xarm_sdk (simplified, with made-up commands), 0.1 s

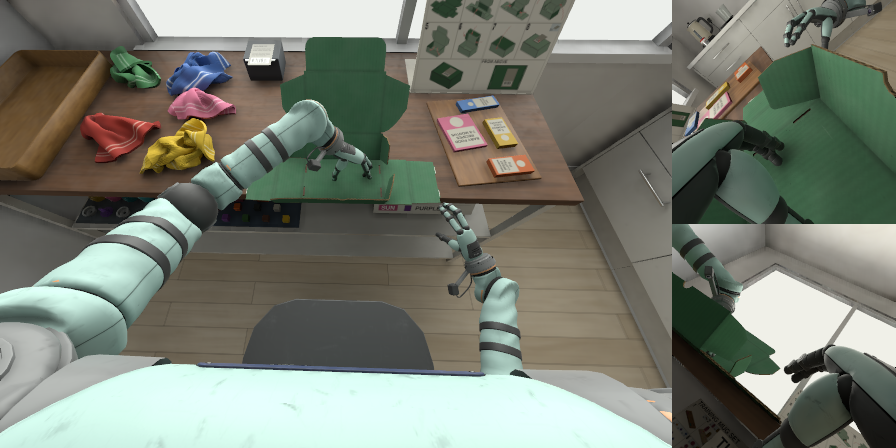R 403 -262 762, 80 43 -42, 37 20 91, 81, tips 13 -11 103, 18 89 104, 3 90 105. L 529 -29 779, -7 -1 -100, -13 99 0, 78, tips 12 8 103, 18 -89 104, 5 -77 107. Base. Head 2 55. Camera 155 1 1293, 41 2 -91, 3 -100 -1
right.set_servo_cartesian([403.1, -262.2, 761.5, 115.1, 0.2, 118.4])
right.set_gripper_position(850)
right.move_thumb(12.8, -10.6, 103.2)
right.move_index(17.6, 89.5, 104.0)
right.move_middle(3.2, 89.8, 105.2)
left.set_servo_cartesian([528.6, -29.2, 778.7, -179.9, -4.2, -172.4])
left.set_gripper_position(825)
left.move_thumb(12.1, 7.7, 103.3)
left.move_index(17.8, -89.1, 104.2)
left.move_middle(5.4, -77.1, 107.0)
base.move(0.0, 0.0, 0.0)
head.move(1.6, 55.4)

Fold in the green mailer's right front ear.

right.set_servo_cartesian([402.7, -261.9, 761.3, 115.0, 0.2, 118.4])
right.move_thumb(12.6, -10.3, 103.3)
right.move_index(17.7, 89.1, 104.2)
right.move_middle(3.0, 90.0, 105.2)
left.set_servo_cartesian([492.1, -24.8, 777.6, -180.0, -12.3, -174.9])
left.set_gripper_position(850)
left.move_thumb(12.7, 10.5, 103.6)
left.move_index(17.8, -89.0, 104.3)
left.move_middle(3.9, -88.4, 105.5)
base.move(0.2, 0.0, 0.0)
